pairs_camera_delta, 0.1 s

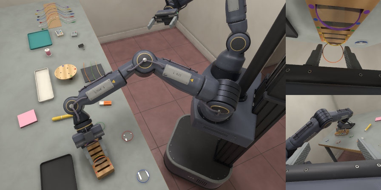R 86 -346 970, -41 74 -53, -86 -12 50, 110. L -172 243 755, 40 92 7, 85 -40 34, 49. Camera 1609, 2 -63 -78

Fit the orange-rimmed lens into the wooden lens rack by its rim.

R: position x=+0 y=+0 z=+0 rotation rx=+0.0 ry=-0.1 rz=+0.0 | L: position x=+0 y=+2 z=+2 rotation rx=+0.0 ry=-0.2 rz=+0.0 grip=-2
